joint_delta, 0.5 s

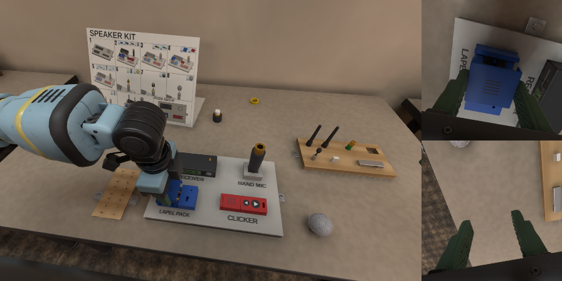R joints 124 72 -75 119 -79 106 -42, 417 -360 212, 0 0 -100, 100 0 0, 49. L joints 117 42 -94 126 85 -83 -5, 398 139 64, 0 -5 -100, 100 1 0, 55. Torso joints 361. Base. Camera 208 10 480, 66 9 -75, 13 -99 0

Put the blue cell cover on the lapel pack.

L485515499504486521489490 B500500500
